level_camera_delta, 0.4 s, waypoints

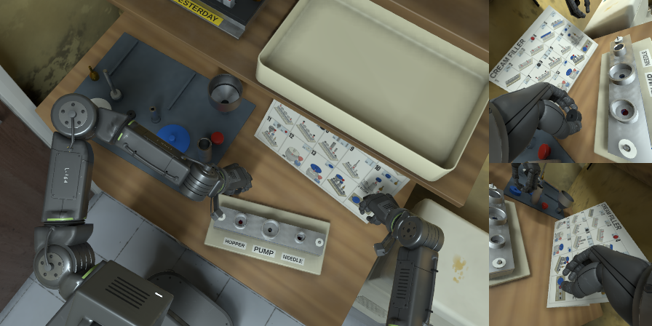R 361 1078 252, 0 100 0, -38 0 93, 8, tips 12 29 104, 20 50 105, 5 50 105, -8 34 56, -18 32 50. L 35 1122 325, -1 100 0, -89 -1 -46, 18, tips 13 -24 104, 20 -53 104, 6 -56 105, -9 -36 47, -18 -35 43. Base. Camera 1251, 5 94 33, 100 -5 0

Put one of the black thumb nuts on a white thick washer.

R500500500500500500499t500500500i500500500m501499500r500501500l500500501 L638498414500521499486t502480493i498508497m499511496r500500500l501501501 B500500500
